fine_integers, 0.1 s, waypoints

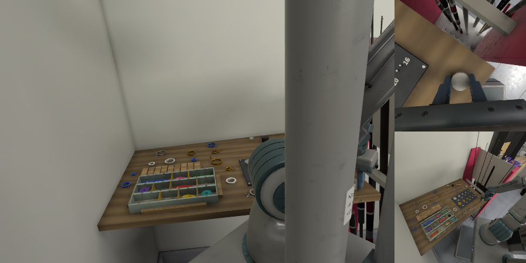R 99 -393 20, 1 -24 -97, -100 -5 0, 31. Base. Camera -170 331 485, 77 -53 -35, -60 -79 -12
9874,-39286,2022,21498,-20348,2646,3080,0,0,0

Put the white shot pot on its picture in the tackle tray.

9897,-39263,3764,21477,-20346,2653,2843,-4,-1,-1
